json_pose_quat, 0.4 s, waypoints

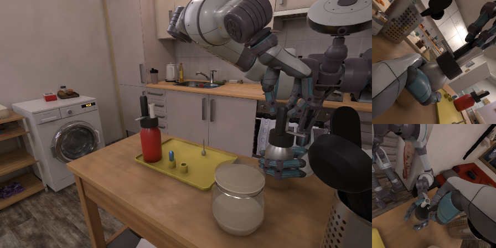R 561 -208 249, -1 -2 -100, -22 98 -1, 17, tips 21 36 153, 30 73 155, 5 76 155. L 548 -236 82, -2 -100 -8, -100 2 1, 43, tips 22 -22 152, 30 -89 154, 6 -82 153. Base. Camera 1152 -271 409, -88 -33 -34, -34 94 -3
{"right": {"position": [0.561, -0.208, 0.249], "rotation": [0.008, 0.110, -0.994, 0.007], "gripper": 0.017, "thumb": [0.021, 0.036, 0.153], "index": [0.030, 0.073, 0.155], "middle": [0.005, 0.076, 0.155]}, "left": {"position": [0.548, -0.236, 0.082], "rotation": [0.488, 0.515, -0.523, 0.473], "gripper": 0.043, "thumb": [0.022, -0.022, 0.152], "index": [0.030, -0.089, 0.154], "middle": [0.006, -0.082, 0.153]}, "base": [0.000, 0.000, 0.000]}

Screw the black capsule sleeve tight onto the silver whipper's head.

{"right": {"position": [0.561, -0.206, 0.248], "rotation": [0.002, -0.260, -0.965, 0.000], "gripper": 0.003, "thumb": [0.022, 0.047, 0.151], "index": [0.029, 0.065, 0.152], "middle": [0.006, 0.070, 0.153]}, "left": {"position": [0.549, -0.236, 0.079], "rotation": [0.487, 0.513, -0.522, 0.477], "gripper": 0.028, "thumb": [0.020, -0.036, 0.150], "index": [0.030, -0.079, 0.152]}}
